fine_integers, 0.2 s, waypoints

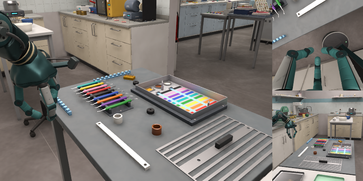R 391 28 121, 10 1 -99, -96 -25 -10, 26, tips 0 -22 153, 18 10 152, -18 10 152. Base. Camera 100 -434 402, 76 50 -42, 54 -84 -2
39114,2776,12050,-24299,18722,-1163,2572,0,-2161,15275,1816,1048,15238,-1811,1046,15238,0,0,0

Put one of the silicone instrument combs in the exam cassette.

39089,2777,12058,-24319,18706,-1169,2592,0,-2083,15237,1854,1055,15251,-1850,1052,15252,540,2,83
